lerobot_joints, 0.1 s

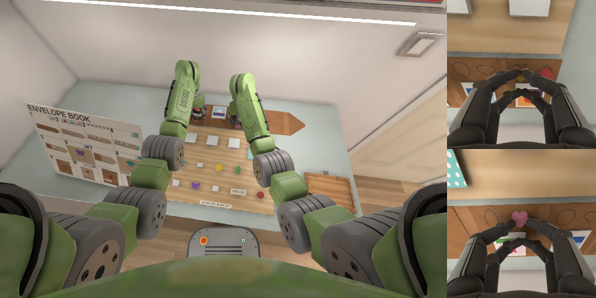R joints -14 24 31 51 137 116 73, 644 -73 21, 19 -2 -98, 14 99 0, 17, tips 18 -17 146, 18 16 146, -18 7 144, -18 -5 144. L joints -7 31 33 38 139 119 49, 662 126 36, 10 0 -100, 14 99 1, 6, tips 18 9 147, 18 -13 146, -18 -5 146, -18 7 145. Torso joints 678. Base. Head 0 60. Camera 100 0 688, 50 0 -87, 0 -100 0
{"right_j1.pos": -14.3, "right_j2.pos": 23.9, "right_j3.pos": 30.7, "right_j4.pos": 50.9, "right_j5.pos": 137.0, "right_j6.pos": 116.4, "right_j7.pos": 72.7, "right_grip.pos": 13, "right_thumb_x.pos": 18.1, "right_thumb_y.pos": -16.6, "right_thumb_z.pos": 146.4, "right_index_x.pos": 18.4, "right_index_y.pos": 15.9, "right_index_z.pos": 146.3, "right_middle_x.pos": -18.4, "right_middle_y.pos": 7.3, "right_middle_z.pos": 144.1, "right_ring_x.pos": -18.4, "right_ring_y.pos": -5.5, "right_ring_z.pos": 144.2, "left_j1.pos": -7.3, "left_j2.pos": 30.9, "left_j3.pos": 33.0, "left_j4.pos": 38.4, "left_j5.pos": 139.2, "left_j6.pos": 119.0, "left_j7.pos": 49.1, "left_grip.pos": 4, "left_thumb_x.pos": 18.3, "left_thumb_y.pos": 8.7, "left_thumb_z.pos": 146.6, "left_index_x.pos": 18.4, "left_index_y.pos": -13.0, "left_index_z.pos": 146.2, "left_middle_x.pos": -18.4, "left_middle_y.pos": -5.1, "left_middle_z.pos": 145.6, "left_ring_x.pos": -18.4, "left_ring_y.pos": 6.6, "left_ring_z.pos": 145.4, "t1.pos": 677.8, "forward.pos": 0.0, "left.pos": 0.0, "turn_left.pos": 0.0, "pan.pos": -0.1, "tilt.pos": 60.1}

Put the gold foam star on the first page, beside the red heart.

{"right_j1.pos": -14.2, "right_j2.pos": 23.8, "right_j3.pos": 30.1, "right_j4.pos": 50.9, "right_j5.pos": 137.4, "right_j6.pos": 115.5, "right_j7.pos": 73.1, "right_grip.pos": 1, "right_thumb_x.pos": 18.1, "right_thumb_y.pos": -9.8, "right_thumb_z.pos": 144.0, "right_index_x.pos": 18.4, "right_index_y.pos": 5.5, "right_index_z.pos": 143.0, "right_middle_x.pos": -18.4, "right_middle_y.pos": 3.7, "right_middle_z.pos": 142.5, "right_ring_x.pos": -18.4, "right_ring_y.pos": -2.1, "right_ring_z.pos": 142.8, "left_j1.pos": -7.4, "left_j2.pos": 30.4, "left_j3.pos": 32.7, "left_j4.pos": 39.3, "left_j5.pos": 139.8, "left_j6.pos": 117.9, "left_j7.pos": 49.8, "left_grip.pos": 0, "left_thumb_x.pos": 18.3, "left_thumb_y.pos": 2.3, "left_thumb_z.pos": 143.6, "left_index_x.pos": 18.4, "left_index_y.pos": -3.9, "left_index_z.pos": 142.4, "left_middle_x.pos": -18.4, "left_middle_y.pos": 1.7, "left_middle_z.pos": 142.7, "left_ring_x.pos": -18.4, "left_ring_y.pos": -0.7, "left_ring_z.pos": 142.0, "t1.pos": 677.6, "forward.pos": 0.0, "left.pos": 0.1, "turn_left.pos": 0.0, "pan.pos": 0.0, "tilt.pos": 60.1}
